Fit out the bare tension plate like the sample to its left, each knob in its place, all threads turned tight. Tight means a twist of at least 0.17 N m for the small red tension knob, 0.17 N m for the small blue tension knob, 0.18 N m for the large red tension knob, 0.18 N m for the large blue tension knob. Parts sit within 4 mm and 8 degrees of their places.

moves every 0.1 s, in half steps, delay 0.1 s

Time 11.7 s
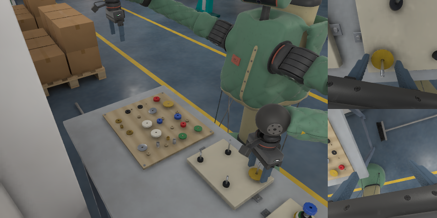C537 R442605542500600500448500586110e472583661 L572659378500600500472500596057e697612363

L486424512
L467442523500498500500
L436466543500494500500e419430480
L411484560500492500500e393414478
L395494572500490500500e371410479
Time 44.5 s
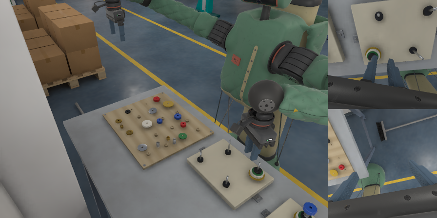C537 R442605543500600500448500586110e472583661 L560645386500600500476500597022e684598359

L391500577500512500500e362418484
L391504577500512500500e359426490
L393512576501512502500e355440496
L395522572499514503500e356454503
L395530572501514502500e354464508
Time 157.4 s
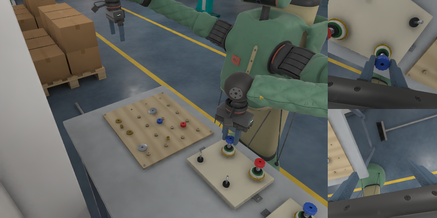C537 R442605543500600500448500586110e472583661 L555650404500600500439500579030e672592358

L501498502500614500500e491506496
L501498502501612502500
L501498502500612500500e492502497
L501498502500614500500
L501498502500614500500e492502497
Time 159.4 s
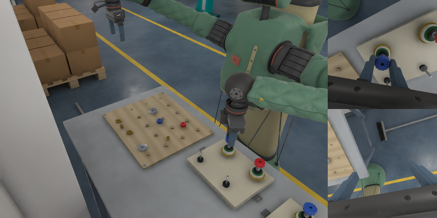C537 R442605543500600500448500586110e472583661 L555650404500600500483500401030e672598356

hold
hold
L501498502500500500510
L501498502500500500508
hold
hold
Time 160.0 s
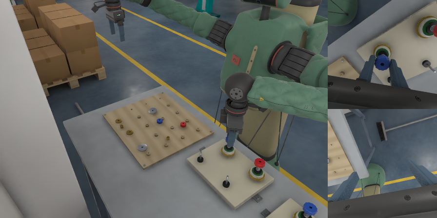C537 R442605543500600500448500586110e472583661 L555650404500600501481500402038e672598356

hold
hold
L503496501500476500500
L503496501500432500500
L503498501500398500500e491494500
L501498502500386500500
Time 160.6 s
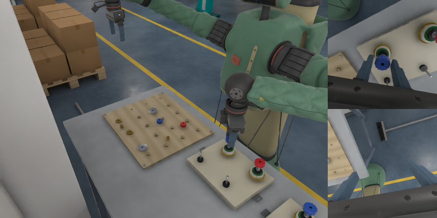C537 R442605543500600500448500586110e472583661 L555650404500600501512501401038e672598356

L501498502500386500500e489488501
L501498502499386498500
L503496501499386498500
L503498501500388500500e489494501
L503498501498388501500
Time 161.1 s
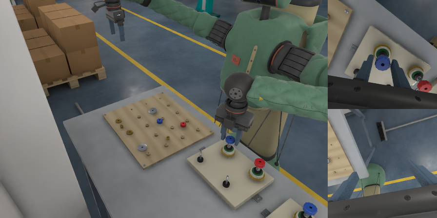C537 R442605543500600500448500586110e472583661 L555650404500600500591500459038e672596357

L501496502498388501500e491488500
L501496502500388500500
L500496500500386500500e491488500
L502498499500386500500
L503498501500388500500e494490501
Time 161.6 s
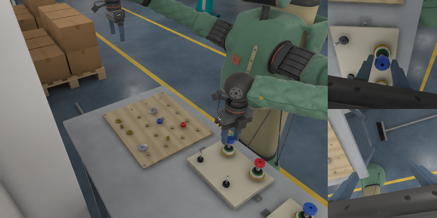C537 R442605543500600500448500586110e472583661 L555650404500600500583500555038e672594357

L503498501500386500500
L501496502500386500500e491490500
L501498502500386500500
L503498501500386500500e494488501
L503498501500388500500
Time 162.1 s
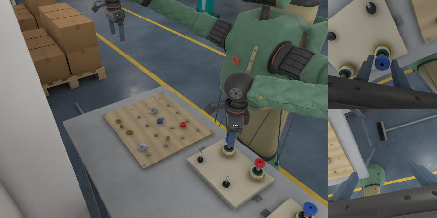C537 R442605543500600500448500586110e472583661 L555650404500600500496500600038e672593357

L501496502500386500500
L501498502500388500500e491490500
L501498502498388501500
L503496501498390501500e494488501
L503498501500390500500
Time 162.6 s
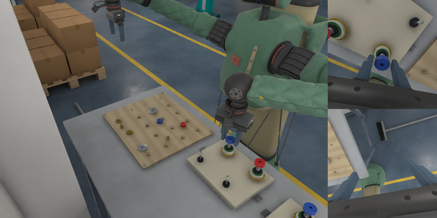C537 R442605543500600500448500586110e472583661 L555650404500600500413500549038e672591358

L502498499500402500500e491490500
L500498500500446500500
L501496502501482502481
hold
hold
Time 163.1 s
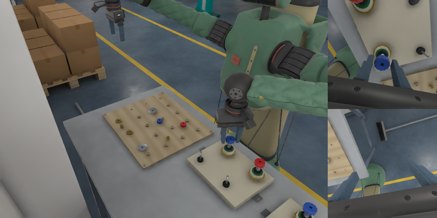C537 R442605543500600500448500586110e472583661 L555650404500600500400500496030e672590358

hold
L501496502500518500500
L501496502500558500500e490498498
L501496502500594500500
L501496502500612500500e489504496
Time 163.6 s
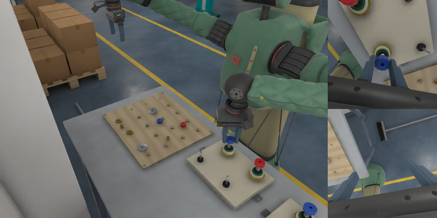C537 R442605543500600500448500586110e472583661 L555651404500600500403500523030e672591358

L501496502500614500500
L501496502500614500500e489504496
L501496502500612500500
L501496502500612500500e492500497
L501496502500612500500
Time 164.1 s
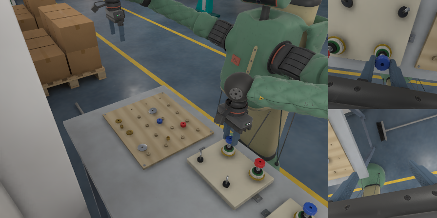C537 R442605543500600500448500586110e472583661 L555651404500600500469500595030e672593357

L501496502500614500500e492502497
L501496502500614500500
L501496502500612500500e492502497
L501496502500612500500
L501496502500614500500e490500498
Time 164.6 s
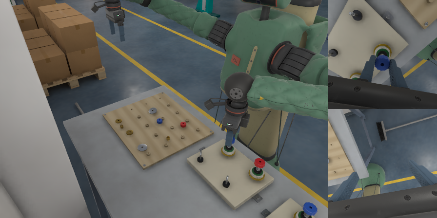C537 R442605543500600500448500586110e472583661 L555651404500600500564500577030e672594357

L501496502500614500500
L501496502500612500500
L501496502500612500500e487506497
L501496502500612500500
L501496502500614500500e490498498
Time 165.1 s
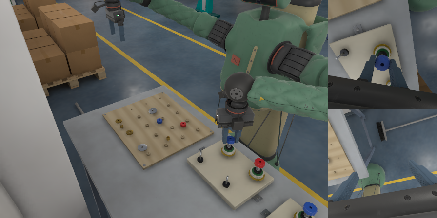C537 R442605543500600500448500586110e472583661 L555651404500600500599500485030e672596357

L501496502500614500500
L501496502500612500500
L501496502500614500500e490500498
L501496502500614500500
L501496502500612500500
